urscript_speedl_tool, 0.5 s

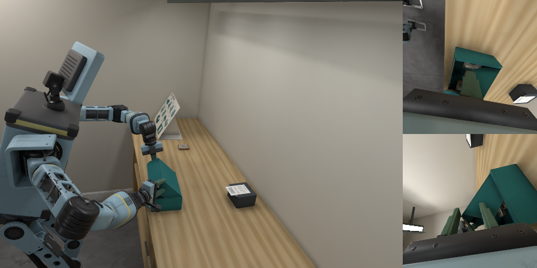R -104 747 1038, 52 11 85, -5 99 -9, 45. L -172 773 1257, 25 95 -18, 93 -19 31, 0. Base. Camera 1754, 4 41 91, 99 -10 0

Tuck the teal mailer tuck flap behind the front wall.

speedl(in_tool([0.027, -0.036, -0.002, -0.01, 0.00, 0.00]), a=5) # right
rq_move(152) # right
speedl(in_tool([0.010, 0.024, -0.038, 0.00, 0.00, 0.00]), a=5) # left
rq_move(254) # left
set_base([0.000, 0.000, 0.000])
